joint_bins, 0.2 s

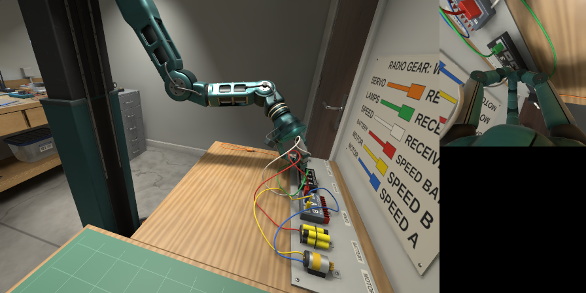R joints -1 22 74 -50 -61 -87, 636 -72 63, 49 -7 -87, -28 93 -23, 1, tips 0 -13 152, 0 0 146, -11 7 152. Torso joints 776. Base. Camera 457 -636 353, -12 90 -42, 99 15 5

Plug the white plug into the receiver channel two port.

128 129 124 127 130 130 0 128 126 129 131 129 130 126 130 130 128 128 128 128
